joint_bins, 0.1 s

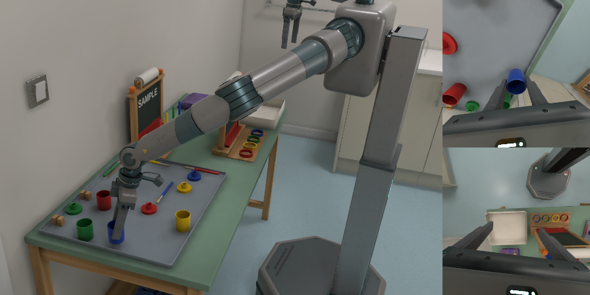R joints 105 75 -91 131 -79 97 -123, 424 -383 1190, 0 0 -100, 0 100 0, 128. L joints 60 71 -99 59 92 -40 33, 522 786 829, 19 17 -97, -66 75 1, 49. Torso joints 849. Base. Camera -208 1606 1671, 38 -80 -46, -89 -46 6

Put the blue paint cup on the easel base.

128 128 128 128 128 128 128 255 130 133 127 147 114 125 139 93 128 128 128 128
